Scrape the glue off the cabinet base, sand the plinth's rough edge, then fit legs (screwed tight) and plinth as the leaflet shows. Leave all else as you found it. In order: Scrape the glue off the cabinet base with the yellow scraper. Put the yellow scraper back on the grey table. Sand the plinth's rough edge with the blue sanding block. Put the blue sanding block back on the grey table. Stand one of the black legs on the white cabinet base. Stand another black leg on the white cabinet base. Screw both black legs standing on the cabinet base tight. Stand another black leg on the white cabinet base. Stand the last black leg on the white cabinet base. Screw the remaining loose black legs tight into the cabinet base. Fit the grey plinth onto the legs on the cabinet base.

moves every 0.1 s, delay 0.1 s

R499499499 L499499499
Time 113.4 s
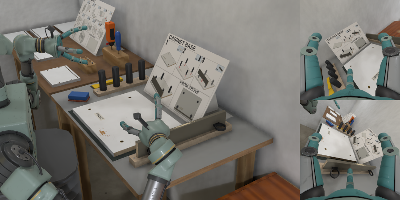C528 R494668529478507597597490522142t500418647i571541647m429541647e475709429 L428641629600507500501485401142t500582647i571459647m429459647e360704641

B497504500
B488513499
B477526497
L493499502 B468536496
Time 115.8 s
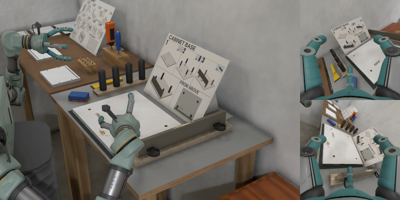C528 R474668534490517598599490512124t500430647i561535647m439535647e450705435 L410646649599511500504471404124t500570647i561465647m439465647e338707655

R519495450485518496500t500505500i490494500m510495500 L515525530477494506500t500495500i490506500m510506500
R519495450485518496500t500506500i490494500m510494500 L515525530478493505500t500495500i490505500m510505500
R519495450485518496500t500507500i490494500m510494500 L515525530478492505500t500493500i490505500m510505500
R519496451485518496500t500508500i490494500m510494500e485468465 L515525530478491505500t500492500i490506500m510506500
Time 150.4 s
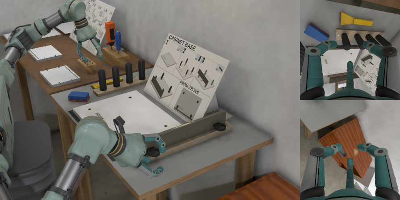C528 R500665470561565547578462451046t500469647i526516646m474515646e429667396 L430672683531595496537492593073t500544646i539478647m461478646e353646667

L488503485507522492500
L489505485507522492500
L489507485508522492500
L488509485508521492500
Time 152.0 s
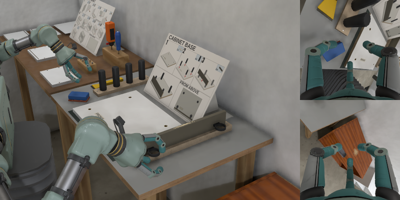C528 R500665470561564547578462451046t500469647i526516646m474515646e430667397 L416688665560579490580441512073t500544646i539478647m461478646e316664662

L490517487511516491500
L491520488509514493500
L493520492506510495500
L496518496
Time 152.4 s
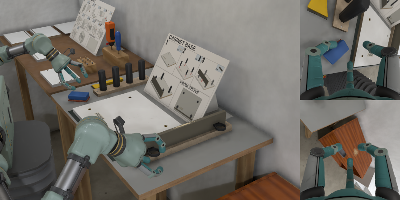C528 R500665470561564547578462451046t500469647i526516646m474515646e429667396 L413694661566574488573433489073t500544646i539478647m461478646e308668658

hold
L499505500
hold
hold
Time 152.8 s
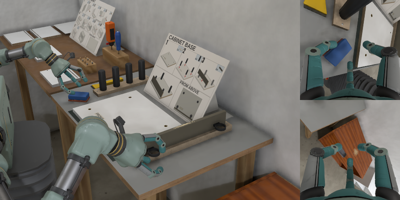C528 R500665470561565547578462451046t500469647i526516646m474515646e429667396 L413698660567573487572432486073t500544646i539478647m461478646e305670656

L499499499
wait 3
L499510499
L500521499500499499500
L499527499
L499523499t500496500i496502500m504502500
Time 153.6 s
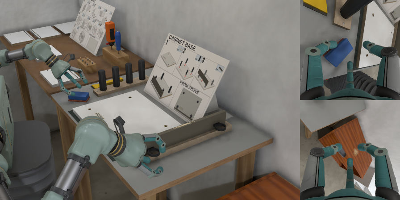C528 R500665470561564547578462451046t500469647i526516646m474515646e429667396 L413701660567573487572432486073t500544646i539478647m461478646e305670656

L499515499500500500500t500488500i490506500m510506500
Lt500488500i490506500m510506500
L499503500t500497499i496502499m504502499
Lt500492497i487507496m512507496e502502501
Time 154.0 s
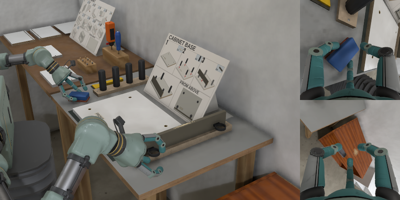C528 R500665470561565547578462451046t500469647i526516646m474515646e429667396 L413708660567573487572432487056t500535646i532482647m468482647e304670655

L499500500t500485494i478512491m522512491
Lt500479493i473515488m527515488
L500499499t500487495
Lt500498500i479505492m521505492
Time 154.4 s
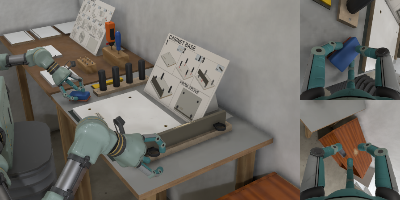C528 R500665470561565547578462451046t500469647i526516646m474515646e430667397 L413709660567573487572432487038t500520641i529490645m471490645e304671655

L499499499t500518507i499492502m501492502
Lt500521509i499490503m501491503
Lt500515506i498490503m502490503
Lt500502501i496494501m504494501
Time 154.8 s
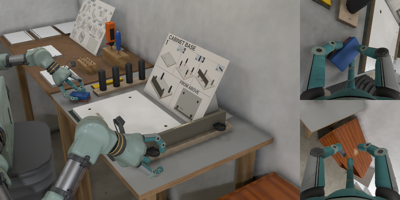C528 R500665470561565547578462451046t500469647i526516646m474515646e430667397 L413709660567573487572432487049t500530646i530486647m469486647e304671655

Lt500497499i496496500m505495500
L499494500i495497499m505497499
L499484500m506498499
L504472495500499500500i494499499
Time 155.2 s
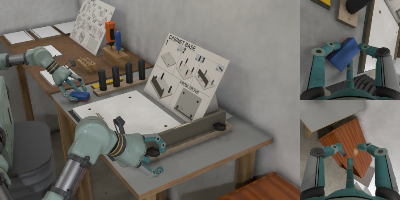C528 R500665470561565547578462451046t500469647i526516646m474515646e430667397 L413708660567573488572432487053t500532647i530481648m470481648e304671655

L514462486500497500500i494501498m507501499
L527464474500495500500i493503498m507503498
L539472463500492501500i492504497
L546482456500491501500i492504497m508504497
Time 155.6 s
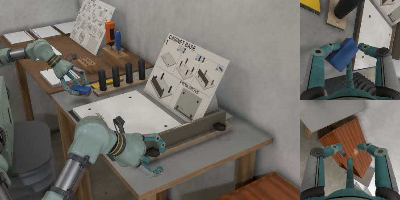C528 R500665470561564547578462451046t500469647i526516646m474515646e430667397 L418697655567573490572432490053t500532647i530480648m470480648e308668658

L549487452500490501500i492504497m509504497
L550488452500490500500i491503497m509504497
L550488451500490500500i491503498
L550488452500489500500i490503498m510504498e585469514
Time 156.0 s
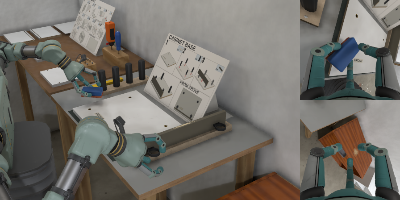C528 R500665470561565547578462451046t500469647i526516646m474515646e430667397 L434693639567574498574433497051t500532647i530483647m470483647e327660666

L549489452499489500500e590464505
L549489452500489500500i489503498m511503498e593464497
L549489452500490500500m511503497e593465488
L550489452500490500500i489503497
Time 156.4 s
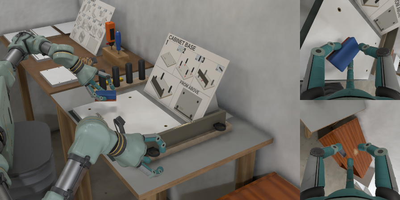C528 R500665470561565547578462451046t500469647i526516646m474515646e430667397 L450690623566575506574434507050t500532647i530484647m470484647e356649668

L550488452500490500500i488503497m512502497
L550489452500489500500
L549489452500489500500i487502497m513502497
L549489452500490499500m513502496
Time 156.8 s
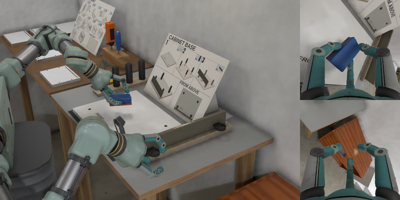C528 R500665470561565547578462451046t500469647i526516646m474515646e430667396 L467686607565575514573434516050t500532647i530484647m470485647e386639658

L549489453500490499500i487502496
L549489453500490499500i486502496m514502496
L549489453500490499500
L549489453500490498500i485502496m514501496
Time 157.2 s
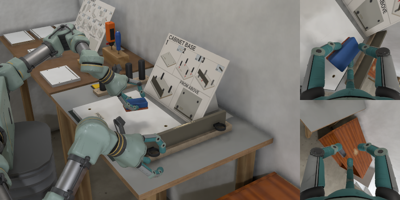C528 R500665470561565547578462451046t500469647i526516646m474515646e429667396 L484683590563575522571434524049t500532647i529484647m471485647e410633641

L549489453500490498500m515501496
L549489454501490498500
L549489454501490499500i484502496
L546490457501491499500m516502496
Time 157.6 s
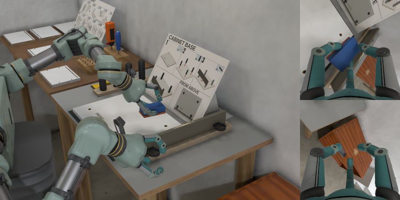C528 R500665470561565547578462451046t500469647i526516646m474515646e429667396 L500680574560574530566433532050t500532647i529484647m471484647e426631619

L541492461500492499500i484502495m516502495
L532496470500494498500i483502495
L522502479500496498500m517501495
L514508487i482502495
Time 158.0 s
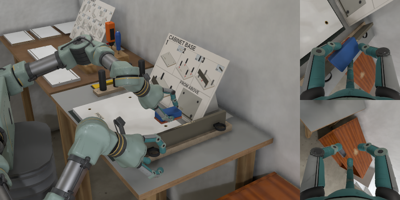C528 R500665469561564547578462451046t500469647i526516646m474515646e430667396 L514678561558573536563432538050t500532647i529484647m471484647e434631596

L510512491
L507511494m518502495
hold
L500502499i481502495
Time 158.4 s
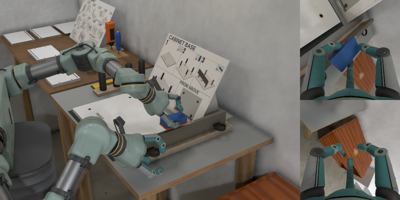C528 R500665470561564547578462451046t500469647i526516646m474515646e430667397 L518682557558573536562432539050t500532647i529484647m471484647e437635589

Li481502494m519502494
hold
Li480503494
hold
Lm520503494
Li479503493
hold
Lm521503494
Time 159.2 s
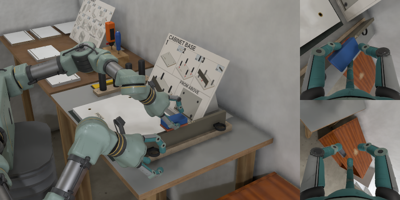C528 R500665470561564547578462451046t500469647i526516646m474515646e430667396 L518683557558573536562431538050t500532647i529484647m471484647e437635589

Li478503493
Lm521503493
Lm522503493
L498498501m522504493
L498497502i477504493
Li477504493m523504493
Li477504492m523504492
hold
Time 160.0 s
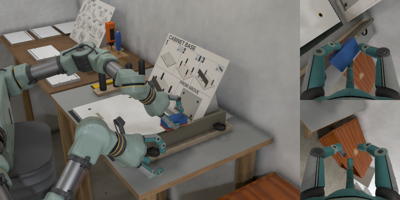C528 R500665470561564547578462451046t500469647i526516646m474515646e430667396 L518682557558573536562431538050t500532647i529484647m471484647e437635589

Lm524504492
Li476504492
L498500500
L497505499498500502500m525504492
L497512498497500504500i476504491m525505491
L497515498i475504491
L499513500
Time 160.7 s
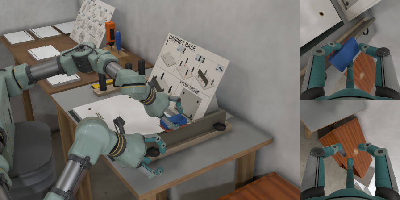C528 R500665470561564547578462451046t500469647i526516646m474515646e430667396 L517684557557574535563433540049t500532647i529484647m471484647e437636589

L508507507m526505491
L519505515
L532504523m526503491
L539504528i474502491m527502491
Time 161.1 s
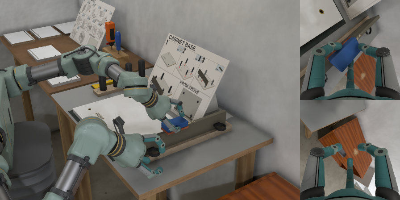C528 R500665469561564547578462451046t500469647i526516646m474515646e430667396 L519687558556576534564435540048t500532647i529485646m471486646e438639589

L539503529
L533503525
L512503511i474501492
L490503496m528501492
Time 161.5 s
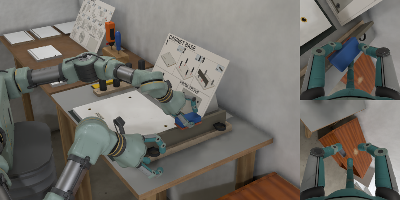C528 R500665469561564547578462451046t500469647i526516646m474515646e430667397 L532687566555576534564435540048t500532647i529486646m471486646e440644583

L470503483i473500492m528501491
L460503476m528500491
L457503474m528499491
L461501476i472498492m528498491
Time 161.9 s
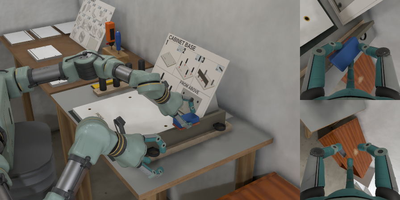C528 R500665470561564547578462451046t500469647i526516646m474515646e430667397 L527687563556575534564434540047t500532647i529487646m471487646e439641587

L469495482i472498491m529498491
L474487488i471498491m529498491
L467483489i471498491
L455480486m529501490
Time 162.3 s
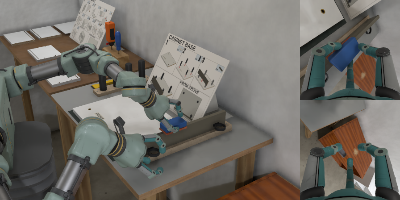C528 R500665469561564547578462451046t500469647i526516646m474515646e430667396 L516686556556576534564434540050t500532647i529483647m471483647e437637590

L444481482i471502490m529502489
L441481481i470504489
L446484483m529504489
L455487486i470505488m530505488
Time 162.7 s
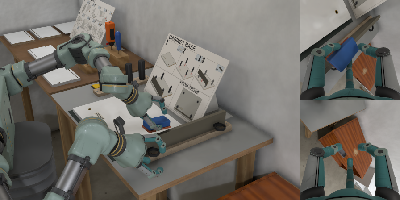C528 R500665470561564547578462451046t500469647i526516646m474515646e430667396 L500680551556575534564434540051t500532647i529481648m471481648e434628593

L471491492500500501500
L485495497i470506487m530506487
Li470507487
Lm530507487
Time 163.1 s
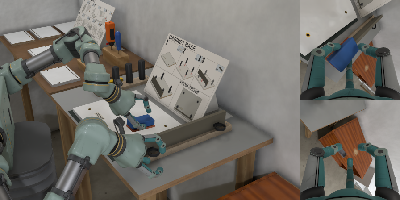C528 R500665469561564547578462451046t500469647i526516646m474515646e430667397 L488677548556576534564435540051t500532647i529481648m471481648e431622593

Li469507487m530507487
hold
Li469507487m530506487
Li469507486m531506486
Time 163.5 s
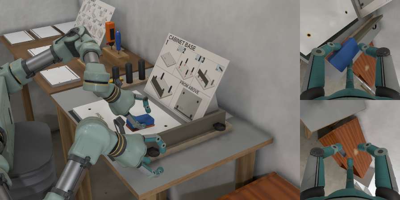C528 R500665470561564547578462451046t500469647i526516646m474515646e430667397 L488677548555576534565435540050t500532647i529482647m471483647e431622593

Li469507486
Li468507486m531506486
Lm531506486
hold
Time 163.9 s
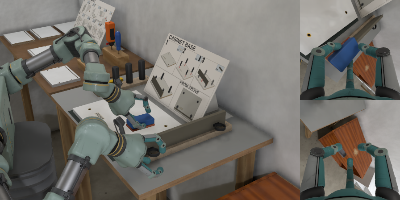C528 R500665470561564547578462451046t500469647i526516646m474515646e430667397 L488677548555576534565435540049t500532647i529484647m472484646e431622593

L494497507500502500500m531506486
L485495518500504500500i467506486
L475492533500507499500
L465489546499510499500
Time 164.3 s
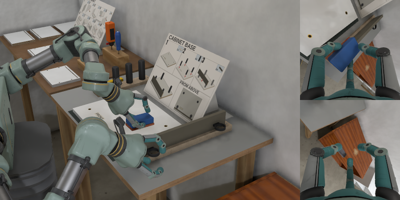C528 R500665469561564547578462451046t500469647i526516646m474515646e430667396 L487677550556576534565435539049t500532647i529484647m472484646e431622596

L460488554499512500500m532506487
L457487558500513500500i467507485
L457488558500513500500i466507485m532505486
L457489557500513500500
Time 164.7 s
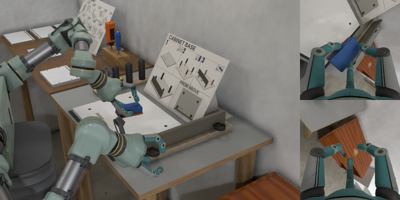C528 R500665470561564547578462451046t500469647i526516646m474515646e430667397 L476673566560576525569435530049t500532647i529484647m472485646e421620618

L457491557500513500500m533505486
L457494558500512500500
L457498558500512500500
L457502558500511500500i465507485
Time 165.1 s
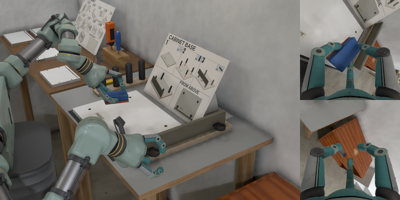C528 R500665470561564547578462451046t500469647i526516646m474515646e429667396 L463670586564575516573434519049t500532647i529484647m472484646e402623643

L457506557501511500500
L458510557501510499500m534505486
L458514556500510499500i465507484
L458518556500510499500
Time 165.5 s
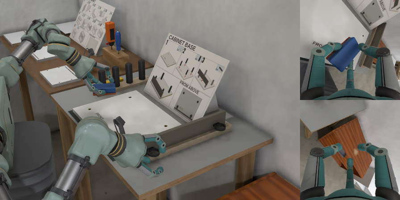C528 R500665470561564547578462451046t500469647i526516646m474515646e429667396 L449672605566575508574434509049t500532647i529484647m472484646e375635661

L459521555500509499500i464507484
L460524554501509499500
L461527553501508499500m535505486
L461529552501508499500
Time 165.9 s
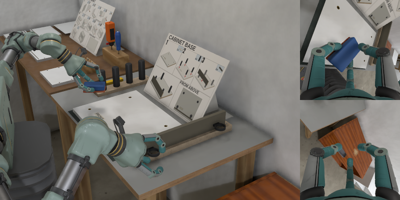C528 R500665470561564547578462451046t500469647i526516646m474515646e430667396 L437679624567574500574433501049t500532647i529484647m471484646e345651668

L461531551500507498500
L462531551500508498500i464507484e435531476
L462531551501508498500
L463531551501508498500i463506483m536505485
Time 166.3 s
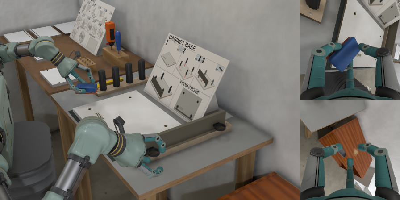C528 R500665470561564547578462451046t500469647i526516646m474515646e430667397 L424690642568573494573432494049t500532647i528484647m471484647e318663663

L467533544501507499500
L474536533
L484533520501503500500m537505485e486509491
L492527509
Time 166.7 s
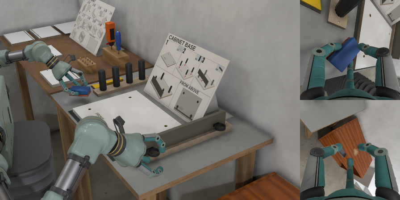C528 R500665470561564547578462451046t500469647i526516646m474515646e429667396 L414701658569572489571430488049t500532647i528484646m471484647e305669656

L497516503t500508500i470502487m530501488
L499507500t500513500i475498489m525498490
Li477497490m523497491
Li478497490m521496491
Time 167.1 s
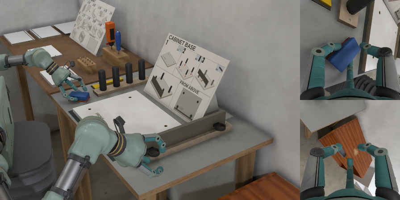C528 R500665470561565547578462451046t500469647i526516646m474515646e430667397 L412709660569572488571430487054t500539647i529483646m471483646e303671655

Li480498492m520496493
Li481498494m518496494
Li483498495m516496495
Li485498496m515495496
Li487497497m513495497
Li488497498m511495498
Li490497498m510495498
